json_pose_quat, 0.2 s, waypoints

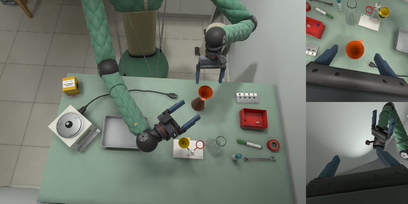R 854 188 380, -51 85 15, -77 -37 -52, 99. L 680 326 273, 57 -2 -82, -5 -100 -1, 99. Camera 1094 29 1149, -35 2 -94, 8 100 -1
{"right": {"position": [0.854, 0.188, 0.380], "rotation": [0.540, -0.633, 0.155, 0.532], "gripper": 0.099}, "left": {"position": [0.680, 0.326, 0.273], "rotation": [0.004, 0.954, -0.027, 0.299], "gripper": 0.099}}

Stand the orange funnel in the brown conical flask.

{"right": {"position": [0.854, 0.188, 0.379]}, "left": {"position": [0.664, 0.327, 0.311], "rotation": [0.004, 0.954, -0.027, 0.298]}}
